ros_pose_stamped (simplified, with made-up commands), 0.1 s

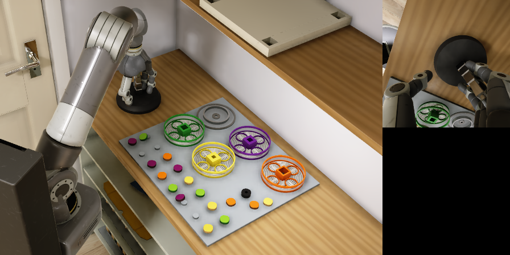R 630 60 69, 3 0 -100, 100 -5 3, 74, tips 0 -45 176, 30 52 179, 0 52 179, -30 42 178. Base. Camera -702 -698 1283, 69 28 -67, 41 -91 4
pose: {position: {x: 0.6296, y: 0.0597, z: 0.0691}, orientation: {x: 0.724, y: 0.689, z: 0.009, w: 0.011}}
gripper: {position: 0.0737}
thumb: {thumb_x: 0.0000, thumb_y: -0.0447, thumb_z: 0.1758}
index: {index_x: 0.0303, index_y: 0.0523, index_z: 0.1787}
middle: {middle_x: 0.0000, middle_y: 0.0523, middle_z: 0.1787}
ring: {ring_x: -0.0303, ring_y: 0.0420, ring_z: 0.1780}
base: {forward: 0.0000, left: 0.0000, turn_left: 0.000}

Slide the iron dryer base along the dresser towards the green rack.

pose: {position: {x: 0.5879, y: 0.0621, z: 0.0669}, orientation: {x: 0.722, y: 0.692, z: 0.001, w: 0.000}}
gripper: {position: 0.0427}
thumb: {thumb_x: 0.0000, thumb_y: -0.0450, thumb_z: 0.1760}
index: {index_x: 0.0303, index_y: 0.0195, index_z: 0.1731}
middle: {middle_x: 0.0000, middle_y: 0.0206, middle_z: 0.1731}
ring: {ring_x: -0.0303, ring_y: 0.0423, ring_z: 0.1780}
base: {forward: -0.0001, left: 0.0000, turn_left: 0.000}
